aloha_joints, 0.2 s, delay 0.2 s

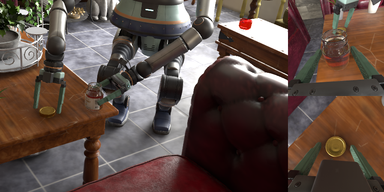R joints 66 25 -77 41 65 -57 25, 648 -283 24, 33 -3 -94, -9 -100 -1, 80. L joints 67 4 -120 65 134 26 136, 549 -129 46, 62 -70 -35, -75 -66 -1, 80. Torso joints 20. Camera 1834 163 779, -88 -7 -47, -14 98 11
[1.166, 0.073, -2.101, 1.138, 2.338, 0.456, 2.371, 1.00, 1.147, 0.428, -1.346, 0.721, 1.140, -0.996, 0.440, 1.00, 0.020]

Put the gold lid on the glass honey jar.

[1.139, 0.037, -2.079, 1.058, 2.296, 0.421, 2.402, 1.00, 1.137, 0.415, -1.343, 0.695, 1.140, -0.979, 0.428, 1.00, 0.020]
